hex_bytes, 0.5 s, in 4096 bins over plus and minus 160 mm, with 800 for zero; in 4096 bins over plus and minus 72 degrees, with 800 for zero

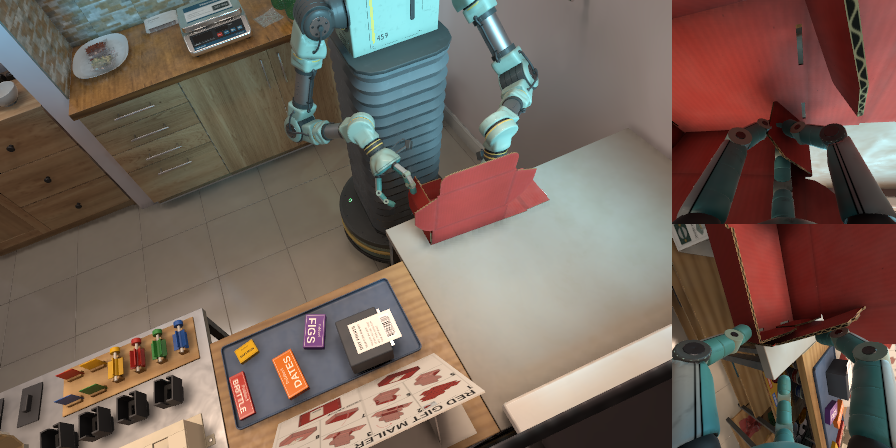R 63 938 731, 48 56 -67, -44 -51 -74, 80, tips 0 -50 147, 39 26 146, -42 24 147. L 308 982 698, -1 94 -33, 78 21 59, 0, tips 0 6 143, 4 -7 146, -5 -6 145. Base. Camera 1802, -13 82 56, 99 16 0

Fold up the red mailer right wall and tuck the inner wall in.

8847BF84E7AE7F969D74B80083B7FF7937C880285F7C27FB800800800800800800C7F800800800800800800800800800800800800
